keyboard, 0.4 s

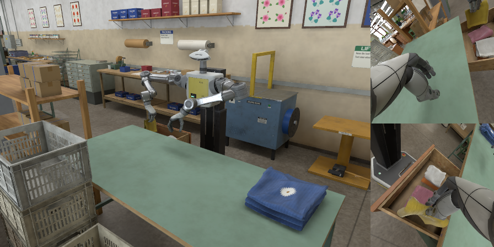R -318 757 2245, -22 95 20, 73 30 -62, 2, tips 16 34 135, 26 51 135, 4 52 136, -11 52 131. L -72 675 1778, 0 100 0, 98 0 -19, 42, tips 14 -22 134, 24 -79 135, 6 -80 135, -11 -80 131. Base. Camera 1600, 0 33 94, 100 1 0

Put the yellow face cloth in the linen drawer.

R> a15 f28 w13 i4 j4 x2 L> x1
